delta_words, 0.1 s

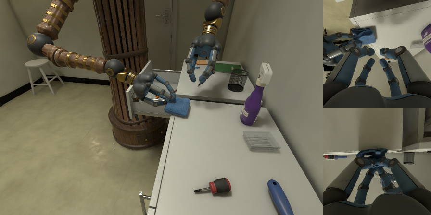R 39 379 584, 88 41 -25, 47 -67 57, 4, tips 0 -12 179, 11 -1 179, -4 11 178, -14 2 180. L 149 283 600, -26 77 -59, 86 46 22, 28, tips 0 24 179, 24 0 179, 0 -24 179, -24 0 179. Camera 1223, 0 59 81, 100 1 0

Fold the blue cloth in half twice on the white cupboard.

R down 2 tipnear 2 ccw 1 tipleft 1 close 4t500532477i456501462m505459465r546498462 L right 0 close 1i500500500m500500500r500500500
